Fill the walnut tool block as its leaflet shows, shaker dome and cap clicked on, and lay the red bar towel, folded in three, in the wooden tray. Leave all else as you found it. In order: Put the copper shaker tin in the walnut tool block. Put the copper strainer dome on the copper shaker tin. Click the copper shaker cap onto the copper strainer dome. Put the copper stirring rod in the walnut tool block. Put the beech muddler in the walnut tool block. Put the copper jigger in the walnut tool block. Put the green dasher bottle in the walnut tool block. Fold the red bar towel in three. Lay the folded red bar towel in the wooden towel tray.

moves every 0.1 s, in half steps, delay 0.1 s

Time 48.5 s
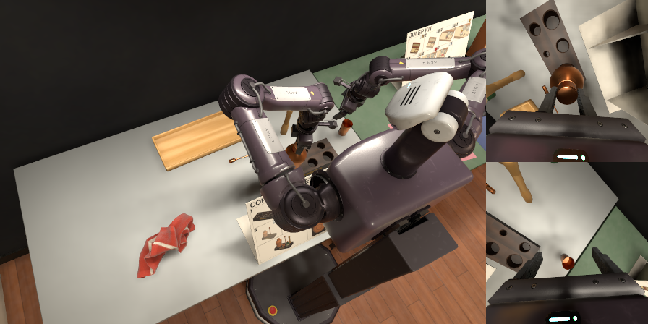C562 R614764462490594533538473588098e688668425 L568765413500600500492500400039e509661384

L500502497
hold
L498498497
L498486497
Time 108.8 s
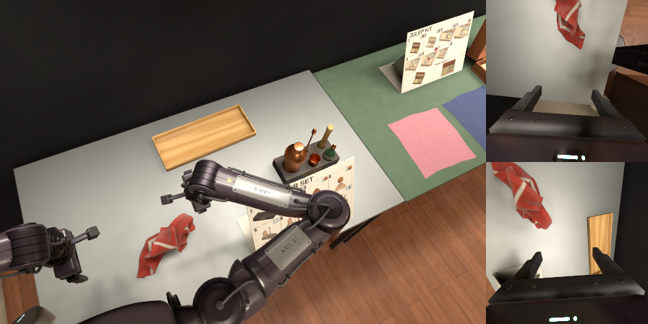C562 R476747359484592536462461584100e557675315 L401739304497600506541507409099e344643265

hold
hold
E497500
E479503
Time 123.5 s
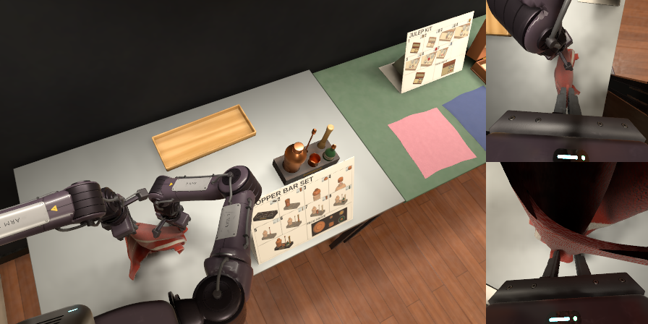C562 R458810350507600496409508540027e510695340 L434741329514599506542500409003e365653286

R499510497502500501491
R499510497502500501491
R499510497501500503494
R499510497501502503494
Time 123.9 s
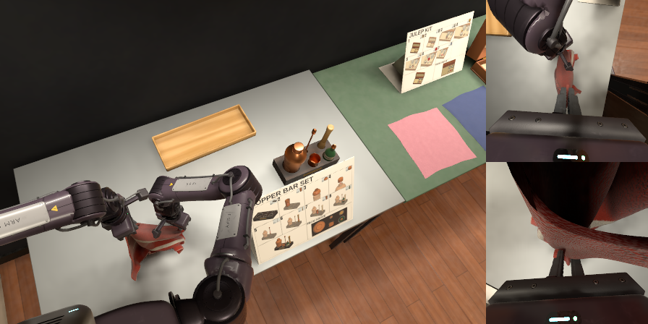C562 R458810350507600497409508540012e510695340 L434741329514599506542500409003e365653286

R499512497501502503495
R499510497502500501495
hold
hold
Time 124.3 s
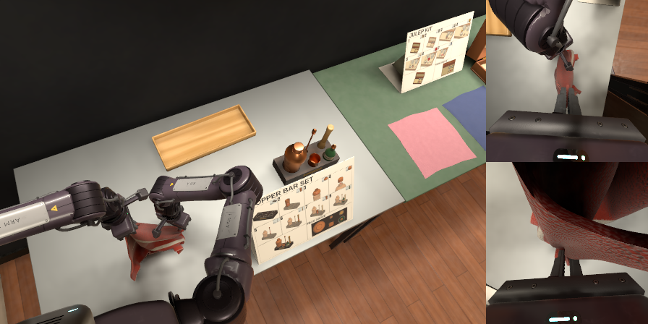C562 R458810350507600497409508541008e510695340 L434741329514599506542500409003e365653286

hold
hold
hold
R500496492499504502500 L490496491501500496500
R498474485499510502500e512484502 L479492481502500492500e460498479
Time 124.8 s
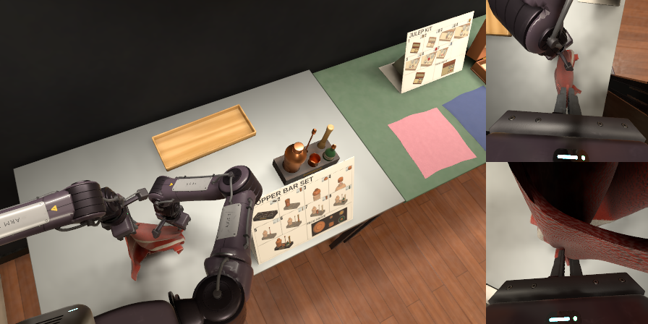C562 R458810350507600497409508541008e510695340 L434741329514599506542500409003e365653286

R498442472497516501500e522470503 L464488468502498486500e432504462
R497410463497522501500 L452484453504498480500e410510440
R496396459497524503500 L445480443505498476500e399518420
R497394457495524503500 L443478442506498475500e401526406
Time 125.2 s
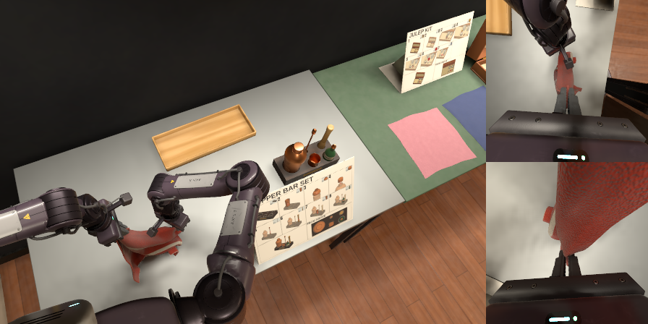C562 R458798345505600495414507551005e516689340 L427739323523597509543498410003e350654277

R498396460496524501500 L442480444505498472500e410530392
R499396464496524501500e517444499 L441482446505498472500
R499396464494526500500e513422498 L439480447504498474500
R497394461494526500500e510412495 L440478445504498474500
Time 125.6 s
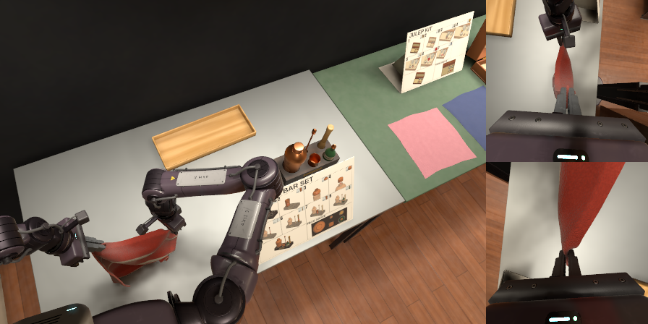C562 R457775337502600492424507565005e523679339 L414735311542590514544493411003e330660252

R498394460496526501500e512410487 L440478444505498472500
R498394460496524501500e514414481 L440478444505498472500
R500396460494524500500e518422476 L440478444504498474500
R499396462493524502500e515434471 L443478447503498476500
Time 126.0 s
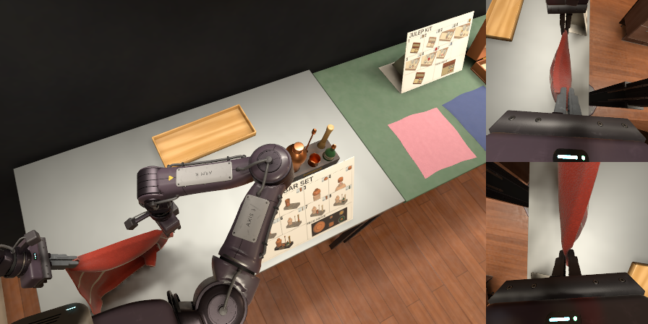C562 R456752329499599489438508578005e527660336 L401730299560578518543487411003e322668221

R501398465493524502500e519436466 L445478454503498476500
R500404466496524501500e518446468 L451480457505498478500
R500428475496518501500e513460473 L464486468503498484500
R501454484496512501490e507470479 L477492478501500490500
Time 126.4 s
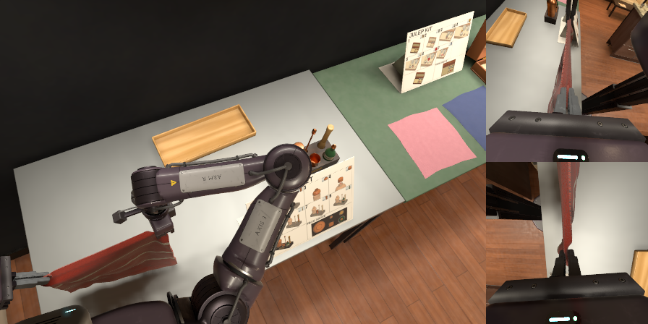C562 R456730321495599485453511588005e532646329 L389725289573565522542483411003e325675197

R504478493e502482488 L488496490499500496500
L497498497
hold
hold
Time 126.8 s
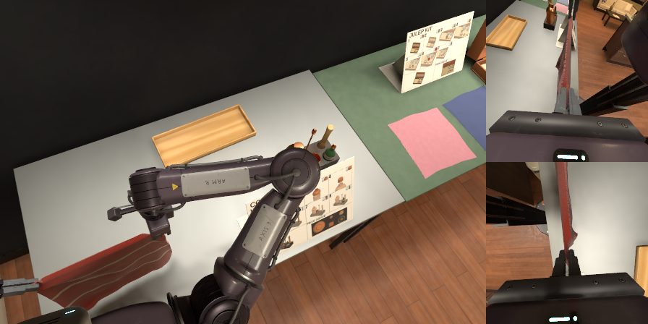C562 R455724319494599484458512590005e534642325 L385724286576561523542481411003e327677193

hold
hold
hold
hold
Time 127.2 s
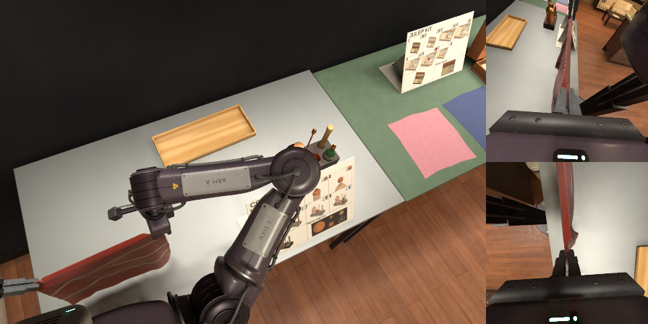C562 R456724319494598484458512590005e534642325 L385724286576561522541481411003e327677192

hold
hold
hold
hold
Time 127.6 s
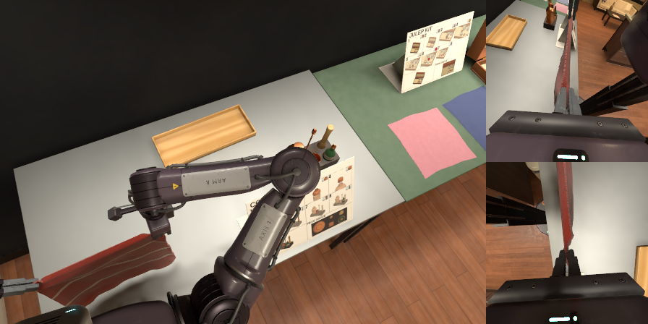C562 R455724319494598484458512590005e534642325 L385724286576561522542481411003e327677192

L501500498
hold
hold
hold
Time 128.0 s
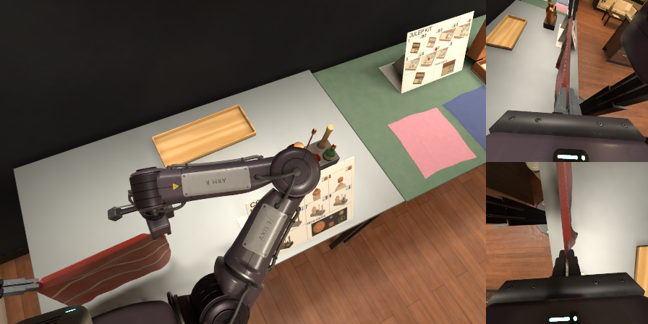C562 R456724319494598484458512590005e534642325 L385724286576561522541481411003e327677192

hold
hold
hold
hold
